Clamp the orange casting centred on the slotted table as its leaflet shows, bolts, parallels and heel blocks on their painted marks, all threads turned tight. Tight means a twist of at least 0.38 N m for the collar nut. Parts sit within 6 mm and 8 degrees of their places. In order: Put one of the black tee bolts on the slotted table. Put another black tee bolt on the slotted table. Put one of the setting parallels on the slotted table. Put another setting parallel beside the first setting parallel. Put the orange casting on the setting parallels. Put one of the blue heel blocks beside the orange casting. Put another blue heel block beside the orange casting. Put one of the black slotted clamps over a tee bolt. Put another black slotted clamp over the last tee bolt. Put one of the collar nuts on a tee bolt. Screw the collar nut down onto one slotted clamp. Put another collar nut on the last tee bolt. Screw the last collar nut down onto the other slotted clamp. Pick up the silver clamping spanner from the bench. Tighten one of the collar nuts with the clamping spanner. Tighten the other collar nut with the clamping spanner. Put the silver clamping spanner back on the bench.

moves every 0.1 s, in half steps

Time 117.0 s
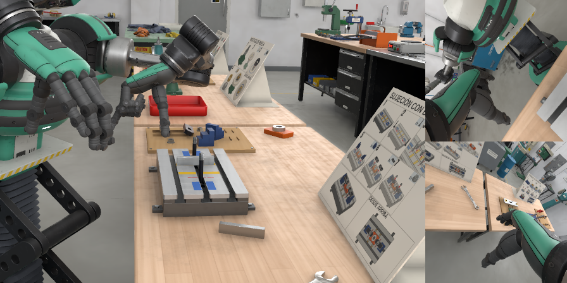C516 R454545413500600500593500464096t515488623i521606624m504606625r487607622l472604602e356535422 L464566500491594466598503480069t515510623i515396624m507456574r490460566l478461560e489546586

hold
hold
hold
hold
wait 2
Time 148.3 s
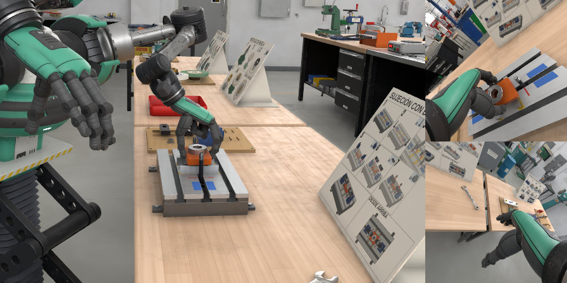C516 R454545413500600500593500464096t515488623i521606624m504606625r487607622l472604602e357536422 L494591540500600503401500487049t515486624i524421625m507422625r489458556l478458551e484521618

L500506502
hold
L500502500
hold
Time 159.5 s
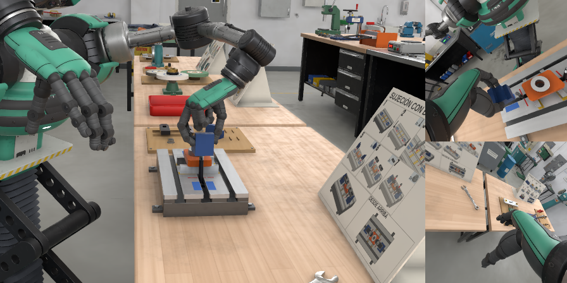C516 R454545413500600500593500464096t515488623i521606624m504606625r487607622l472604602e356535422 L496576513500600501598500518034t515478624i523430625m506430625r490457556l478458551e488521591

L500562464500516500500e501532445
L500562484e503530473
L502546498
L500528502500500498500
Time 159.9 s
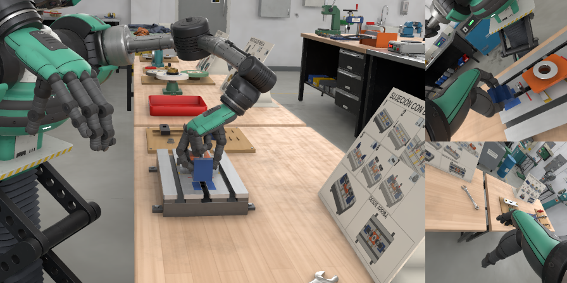C516 R454545413500600500593500464096t515488623i521606624m504606625r487607622l472604602e356535422 L496587509499600501599501513034t515479624i523430625m506430625r490457556l478458551e488527583

L500512502
hold
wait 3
L498496500
hold
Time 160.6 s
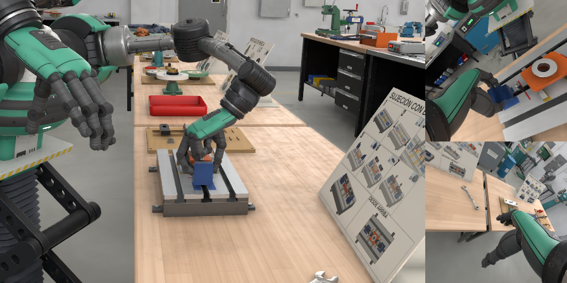C516 R454545413500600500593500464096t515488623i521606624m504606625r487607622l472604602e356535422 L497589510500600501599500513034t515479624i523430625m506430625r490457556l478458551e488528583

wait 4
L498494502
hold
hold
hold
L500498500
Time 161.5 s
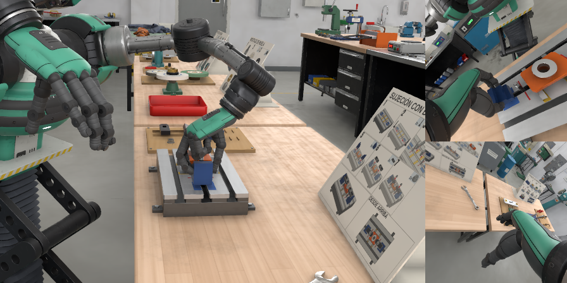C516 R454545413500600500593500464096t515488623i521606624m504606625r487607622l472604602e356535422 L496589510500600501599500513034t515479624i523430625m506430625r490457556l478458551e488528584

L502502502
L504504501502500500500
L504506503
L502506502
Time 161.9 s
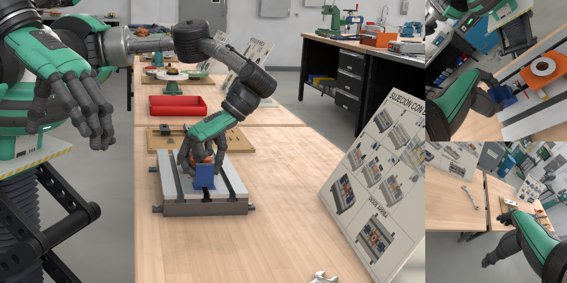C516 R454545413500600500593500464096t515488623i521606624m504606625r487607622l472604602e356535422 L497591510500600502599500513034t515479624i523430625m506430625r490457556l478458551e488529583

L500506502
L500502500
L500500500t505464487i498518495
hold
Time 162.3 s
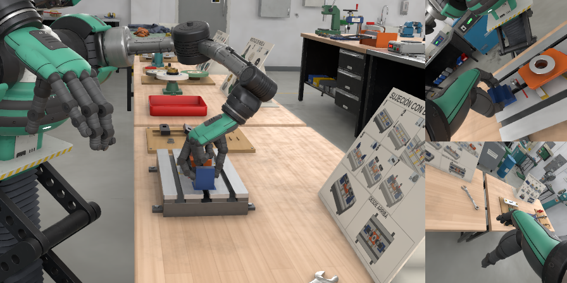C516 R454545413500600500593500464096t515488623i521606624m504606625r487607622l472604602e356535422 L498592510500600502599500513034t515478624i523430625m506430625r490457556l478458551e489530583

hold
L498500500t502481495i499510498m500509497
Lt499500500i500501500m500501500
Lt499501500i500499500m500499500
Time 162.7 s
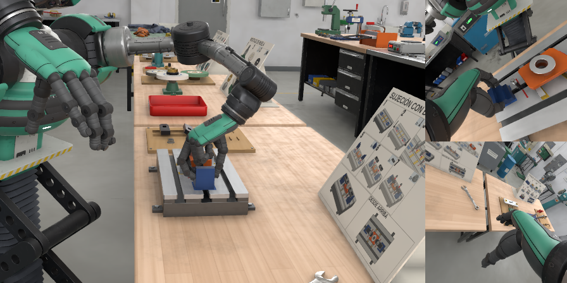C516 R454545413500600500593500464096t515488623i521606624m504606625r487607622l472604602e356535422 L497592510500600502599500513036t515480624i523429625m506429625r490457556l478458551e488530583

Lt500501500i500498500m500498500
Lt500501500i500498500m500498500
Lt500502500i500497500m500497500
Lt500508500i500492500m500492500r500502504l500502503
Lt500507500i500493500r500501503l500501503
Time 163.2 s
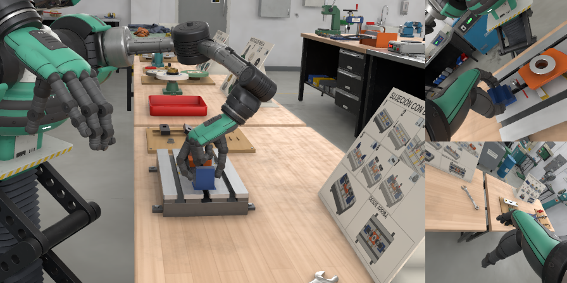C516 R454545413500600500593500464096t515488623i521606624m504606625r487607622l472604602e356535422 L497592510500600502599500513048t515486625i523423625m506423625r490458558l478459552e489530583

Lt500504500r500502507l501502506
Lr500500504l501500504
Lt500499500r500500504l500500503
Lr500500502l500500502
Lr500500502
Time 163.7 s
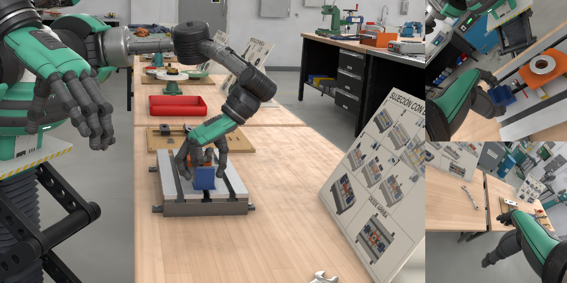C516 R454545413500600500593500464096t515488623i521606624m504606625r487607622l472604602e356535422 L497592510500600502599500513052t515487624i523420625m506420625r490459564l478460558e489530583

hold
Lr500500502l501500501
Li500499500m500499500r500501501
L500488500r500501501
L500474502r500501501l500501501
L501452506500498500500e497476510
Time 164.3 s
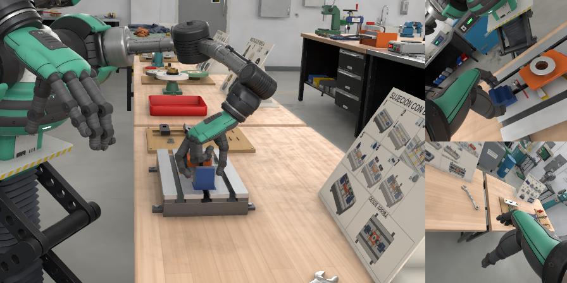C516 R454545413500600500593500464096t515488623i521606624m504606625r487607622l472604602e356535422 L497590510500600502599500513053t515487624i523419625m506419625r490460566l479460559e488529583

L500436514500492500500e497466525
L501432538500480500500e499460557
L502442564500468500500e497464593
L505464592498454500500e492476630
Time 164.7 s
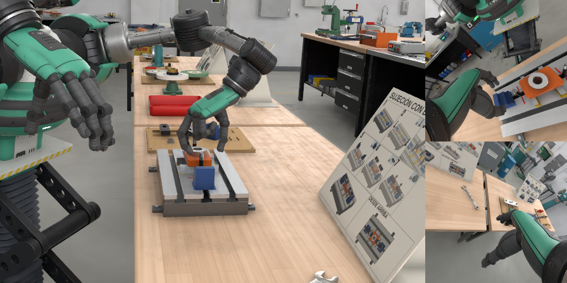C516 R454545413500600500593500464096t515488623i521606624m504606625r487607622l472604602e356535422 L498578517501600502597499525053t515487624i523419625m506419625r490460566l478461560e488522594

L505484608498446500500e480486648
L507498618500440502500e467500655
L504498616500440502500e450508647
L504500616500440502500e439516639
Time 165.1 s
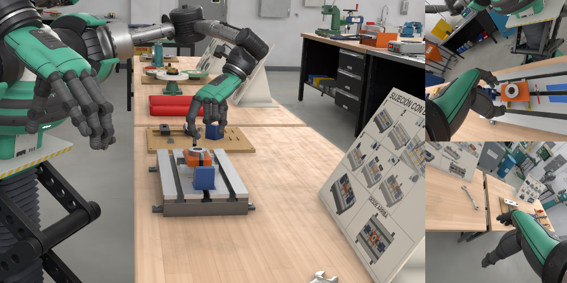C516 R454545413500600500593500464096t515488623i521606624m504606625r487607622l472604602e356535422 L500576539500600502580499561053t515487624i523419625m506419625r490460566l479461560e482521624

L504500614500442502500e426524632
L506498616500442500500e416530619
L504500616500442500500
L504502616500442502500
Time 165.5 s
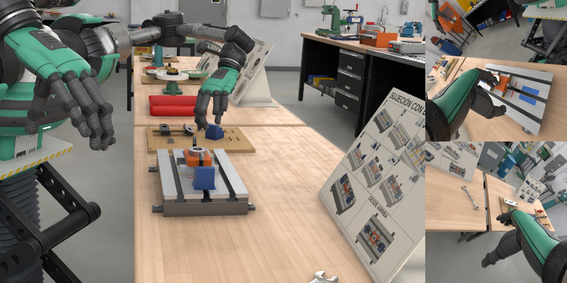C516 R454545413500600500593500464096t515488623i521606624m504606625r487607622l472604602e356535422 L501576559500600501553499585053t515487624i523419625m506419625r490460566l479461560e466527649

L506500614500440502500
L506500616500440500500
L506500616500442500500
L507500618500442500500
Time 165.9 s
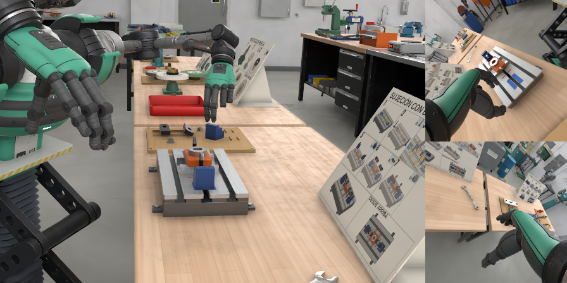C516 R454545413500600500593500464096t515488623i521606624m504606625r487607622l472604602e356535422 L502576585500600500509500600053t515487624i523419625m506419625r490460566l479461560e445542663

L507500618502442502500e406566524
L505500618502440502500e413560513
L506500616502440502500e420552506
L507502618502440502500e428542501
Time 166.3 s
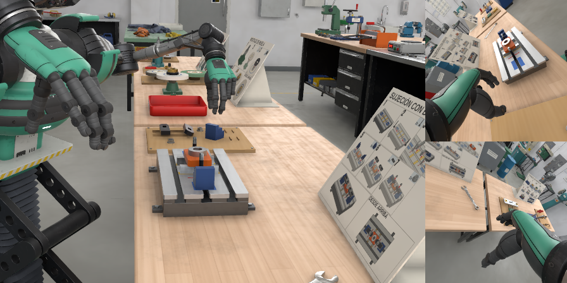C516 R454545413500600500593500464096t515488623i521606624m504606625r487607622l472604602e356535422 L504576605500600499473501596053t515487624i523419625m506419625r490460566l479461560e427554666

L507500618502442500500e433532498
L507502618502442500500e441526495
L506508614502442500500e449524492
L504526598502450502500
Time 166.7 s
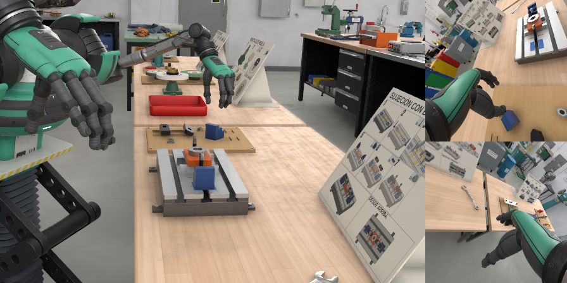C516 R454545413500600500593500464096t515488623i521606624m504606625r487607622l472604602e356535422 L505577631500600499433501574053t515487624i523419625m506419625r490460566l479461560e415561665

L504546578502462502500
L504556548502478500500
L503554524502488500500
L501538508
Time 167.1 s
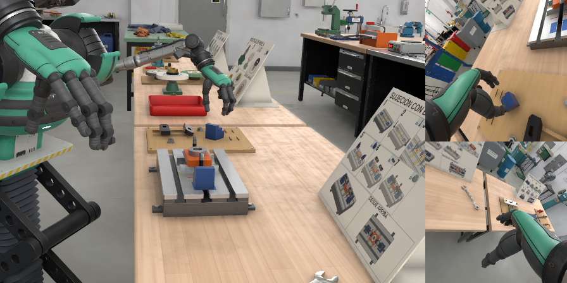C516 R454545413500600500593500464096t515488623i521606624m504606625r487607622l472604602e356535422 L506586642500600499420501561053t515487624i523419625m506419625r490460566l479461560e408562664

L500524502e492508497
L500510500e498510496
hold
L500500500
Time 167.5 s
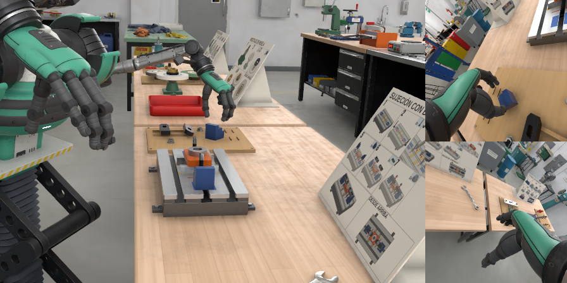C516 R454545413500600500593500464096t515488623i521606624m504606625r487607622l472604602e356535422 L506590642500600500420500560053t515487624i523419625m506419625r490460566l479461560e407564664

hold
hold
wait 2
L496506499502498500500
L492514499
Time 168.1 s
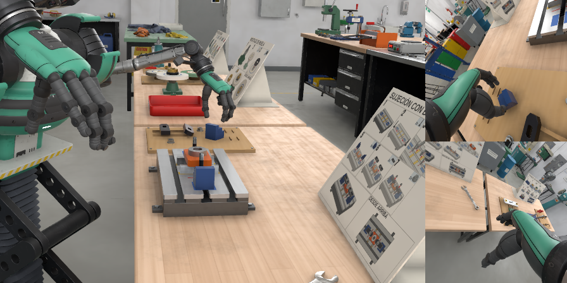C516 R454545413500600500593500464096t515488623i521606624m504606625r487607622l472604602e356535422 L506591642500600501419499559053t515487624i523419625m506419625r490460566l479461560e407564664

L490528497502498500500
L492538499502498500500
L496540499
L500534500
